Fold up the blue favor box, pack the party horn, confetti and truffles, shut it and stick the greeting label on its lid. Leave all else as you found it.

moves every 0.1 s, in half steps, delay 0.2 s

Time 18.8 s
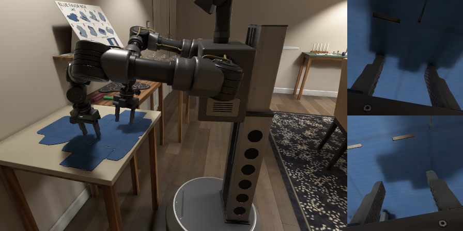C525 R441613465482598488596514475062e454522531 L407619448505599516404500527060e442527392

R566500482509500521500 L504512500
R564498481507500520500e522472401 L522512494
R566498482507502520500e533466386 L544512488
R562500483507502518500 L562512483
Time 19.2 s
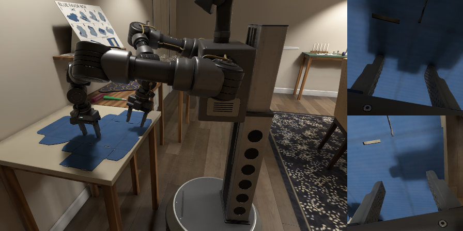C525 R455613461468594493592529475062e456517517 L407620448504599516404500527060e442528392

R555502484506502516500 L560512482
R492500503499500497500 L497500503
hold
hold
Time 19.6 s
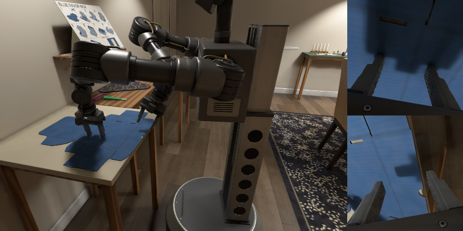C525 R466613458457590497588541476062e463513495 L412620446504599516404500527060e442528388

L499500502
hold
hold
Re497510503
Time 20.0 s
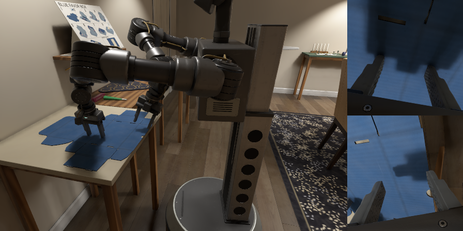C525 R462612460461592495589537475062e460513502 L412620446505599517404500527060e442527388

Re490528509
Re486538512
R514504497502500505500 L500504500500498500500
R533508494504498510500e523492434 L498510499500496500500
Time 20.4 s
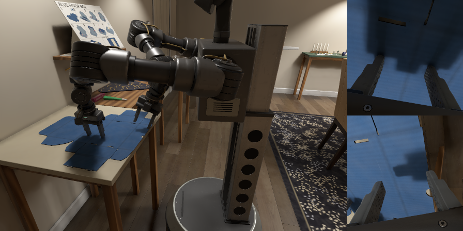C525 R462612460461592495589537475062e459515503 L412620446505599517404500527060e442527388

R540514493506498511500e536478413
R530520495505498509500e519516439
R513528499e497548475 L505510498
R504534502e489554495 L513510495
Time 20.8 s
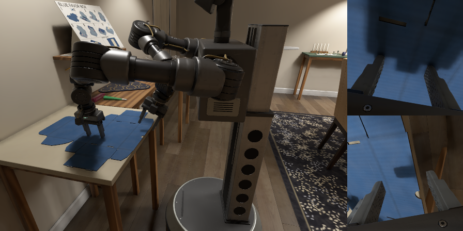C525 R467614459455589497587543477062e462516494 L412620446504599517403500526060e442528388

R499526502e494532498 L520510493500500500500
L525510491
L525512491
L525512493
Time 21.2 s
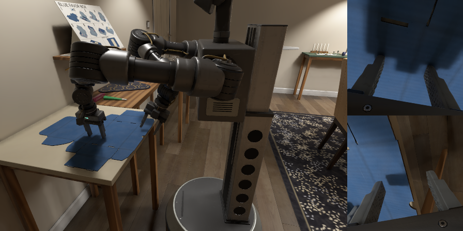C525 R469620459455589497587544477062e461525491 L413620446504598517403499526059e442527387

L519512495
hold
hold
hold
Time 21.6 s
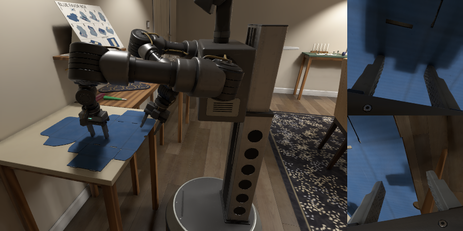C525 R469619459455589498587544477062e461525490 L417620445504598517403500526059e443527384

hold
R490500504e504488502 L505516498
R479500509499498502500e503472508 L505522498
R474490511e505456513
R476478510500498500500e509446515
R478462506e504446528
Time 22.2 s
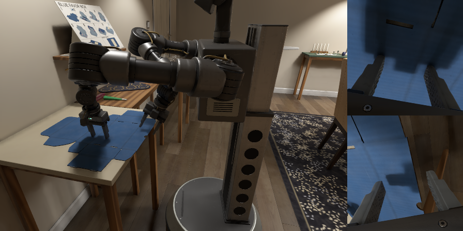C525 R467619459454589497587544478062e462522491 L417620445504598517403499526059e443527384

R476454505500500496497e500452541
R465456507498500490497
R455464509494500482500
R448476511491502475500
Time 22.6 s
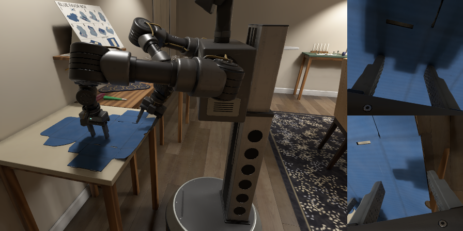C525 R464613461455589497588543479064e462512496 L417620445504598517403499525059e443528384

R444486514489502469500
R442492515487502469500
R442496515486502470500
R437504515485502479500
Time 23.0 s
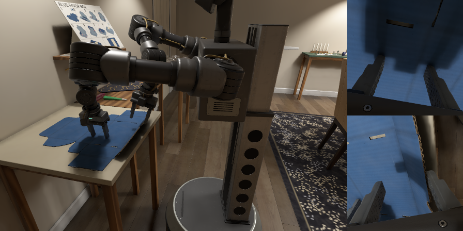C525 R456608463471595492594526477062e458511516 L417620445504598517403499525058e443527384

R435512516487500490500
R434526518490502498500
R439540516493502501500
R451550514
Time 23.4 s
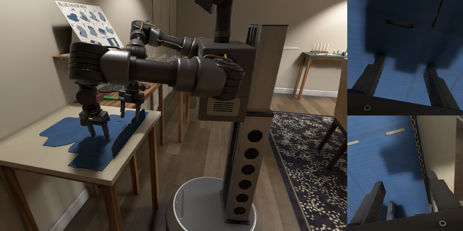C525 R445607465486598483596509475061e456516533 L417620445504598517403499525058e443527384

R460554512497500503500
R470552509
R472554510
R475552509
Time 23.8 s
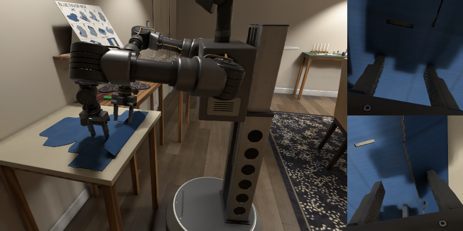C525 R437612467488597478597507475063e455523538 L417620445503599517403499525058e443528384

R477548508
R479544509504504510506
R484536506
R508506501505502509500
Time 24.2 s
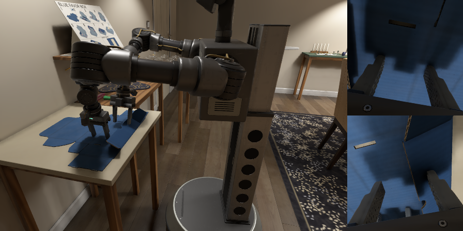C525 R437614467490597477597504475063e454525539 L418620445503599517403499526058e443528384

R533476494506500507500 L499522497
R558462492507500503500
R571462495506500500500
R579482507507498499500
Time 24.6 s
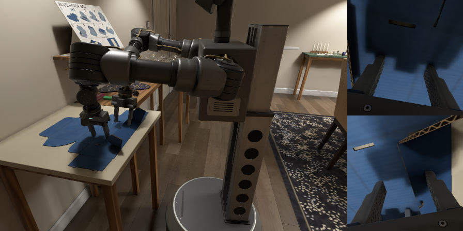C525 R439613467486597479596508474060e454524538 L418620445504598517403500526059e443527384

R581504525509492499500
R574518546508482501500
R561518561508476501500
R535512545506482500500
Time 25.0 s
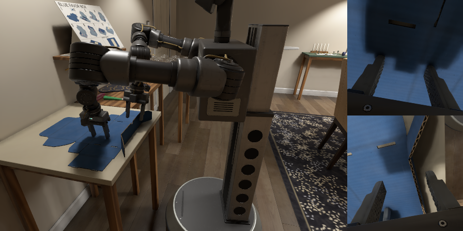C525 R454609468486598483597510476060e455518536 L418620445504598517403500526059e443528384

R513506521
hold
hold
hold
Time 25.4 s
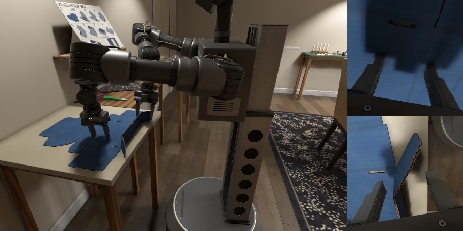C525 R463611477486598485599512488060e456518540 L418620445504599517403500526059e443527384

hold
R496502498
R494504498e501496498
R493504497
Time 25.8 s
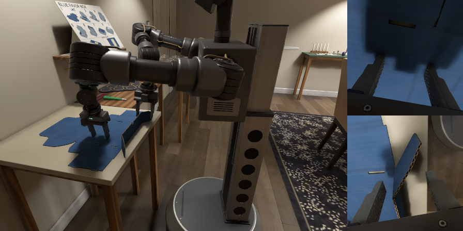C525 R463611477487598486599512488060e456518540 L418620445504598517403500526059e443527384

R494502500500498500500
R496502500
hold
hold
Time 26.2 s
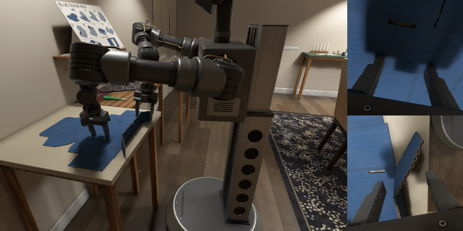C525 R462611477487598486599512489060e456518540 L418620445504598517403500526059e443528384

R493506517503486503500
R491510533505472509500
R486510539508464512500
R482508533506464511500
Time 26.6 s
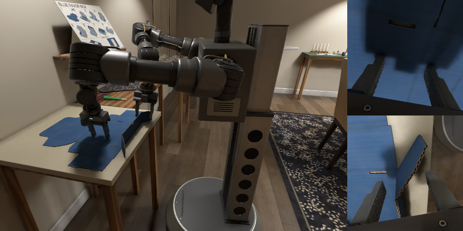C525 R462612479486598486599514495060e456518540 L418620445504598517403500526059e443528384

R474504521507462509500
R468504515508460508500
R465502507508460506500
R467502501507462505500
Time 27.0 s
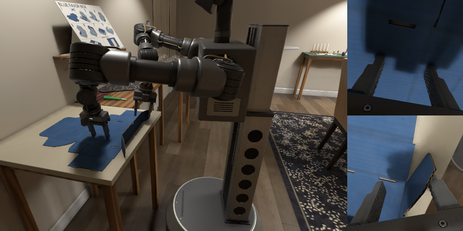C525 R458613484482597486596521521060e457519547 L418620445504598517403500526059e443528384

R469500496507462505500e502496501
R471500492507462505500e500494494
R471502488508460506500e498494488
R475502483507460505495
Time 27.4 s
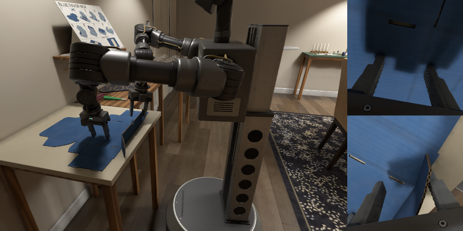C525 R452613485482597486586522546060e457520549 L418620445504599517403500526059e443528384

R478502480507460505500
R479502478506462507491
R481504477506462507500
R485504474504460506496
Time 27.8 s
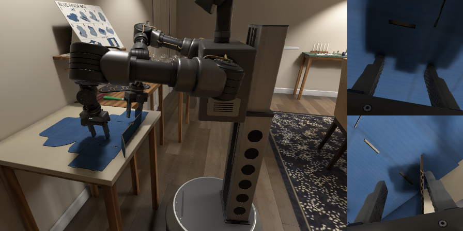C525 R448613481483597486569522569051e457519546 L418620445504598517403500526059e443528384

R488502471503460508500
R490502468501460507495
R493502465501462507500
R497504462499464508494
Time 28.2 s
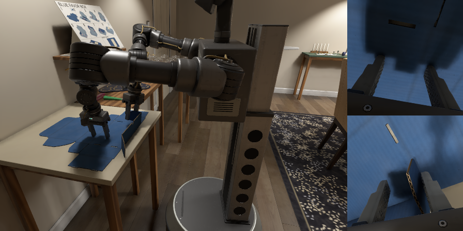C525 R446613476482597484546523586043e456520543 L418620445504599517403500526059e443528384

R506504455497470507500e497498471
R515504448495478507493e496498468
R527502451494488504500
R533502464493496501510
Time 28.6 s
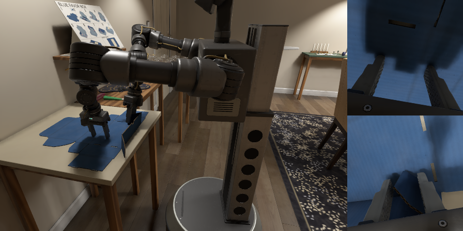C525 R446613468481596479524525594031e455520538 L418620445504599517403500526059e443528384

R498502504500500500500
R460502544508500497516
R455502581513500495500
R467502599516500494490
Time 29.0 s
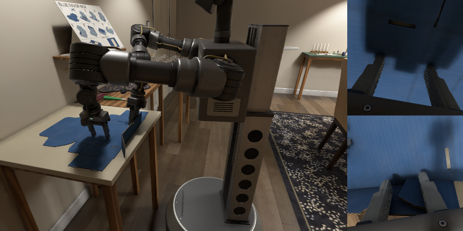C525 R449613465480595477520527594047e455520534 L418620445504598517403500526059e443528384

R466506603516500492500
R447510595516500487479
R432514589517500485500e507496529
R428514589518500484489e503496512
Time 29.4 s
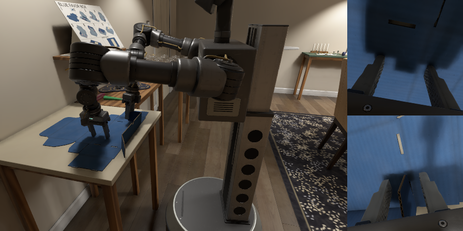C525 R441614483485598487521516596035e457519545 L418620445504598517403500526059e443528384

R426514588518500484500e500498500
R429514587518500484496
R443516569514498488500
R458518548510498491500
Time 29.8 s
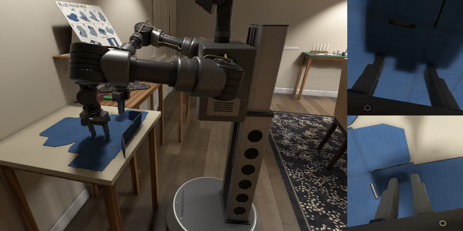C525 R427616501496600498522502597014e458518549 L418620445504598517403500526059e443528384

R477524525506500496500
R490524509
R497518501
hold
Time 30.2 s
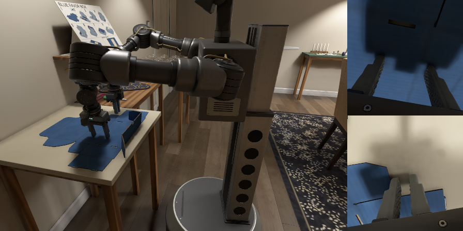C525 R421620510501600504521495598014e456521547 L418620445504598517403500526059e443527384

hold
R496504494
R494504489
R492504484
R489504485
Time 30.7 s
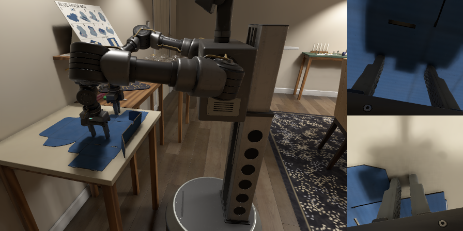C525 R421621510501600505522495598014e456522546 L418620445504598517403500526059e443528384

R492502488
R491498490
R494492489
R494486489
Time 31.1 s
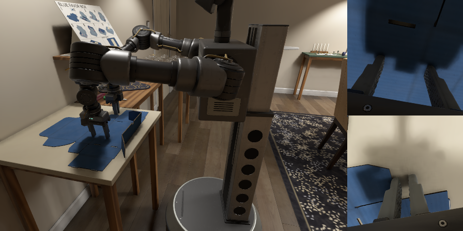C525 R420621508501600505522494597012e456522544 L418620445504599516403500525059e443528384

R494482489493500501500
R495478487486500503500
R494476484476500505500
R493476482471500507500
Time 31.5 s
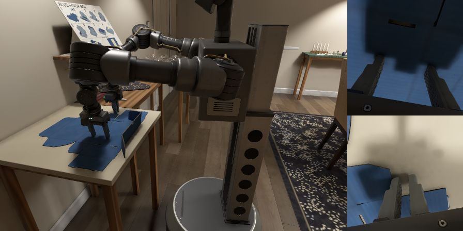C525 R420618508501600505522495597012e456521544 L418620445504599516403500525060e443527384

R492476477466500508500
R492478473464500509500
R490482468462500508500
R488486460465500507500
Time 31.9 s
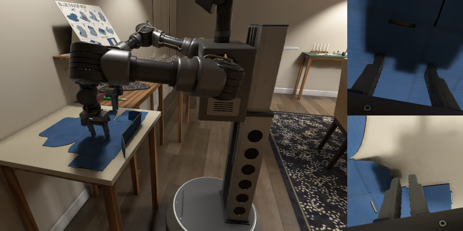C525 R419613506497599488522512597013e459520556 L418620445504599516403500525060e443528384

R484494441476500505500
R479504422e481514462
R477512415498500499500e472506432
R480516418503500499507
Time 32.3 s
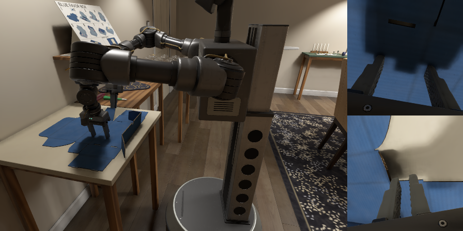C525 R418609500492594468521533592014e462523566 L418620445504599516403500525060e443528384

R482526425
R483530428500500500516
R480532429500500500500
R482524434503500499507
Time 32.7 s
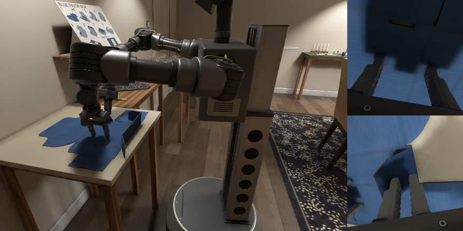C525 R414612483493594468520533592014e456526551 L418620445504598517403500525060e443528384

R492492473514500497500
R506460511528500496506
R526462515532502502500
R549488492527502507506 L501518498
